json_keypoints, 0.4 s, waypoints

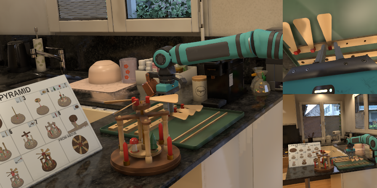R 739 -87 956, 0 0 -100, 13 99 0, 26. Camera 111 1480 1469, 42 -87 -25, -91 -41 -8
{"arm": {"points": [738.8, -87.2, 1076.0, 735.9, -110.2, 956.0, 742.2, -64.2, 956.0]}}

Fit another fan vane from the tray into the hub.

{"arm": {"points": [738.5, -87.0, 1073.5, 735.7, -109.9, 953.5, 741.9, -63.9, 953.5]}}
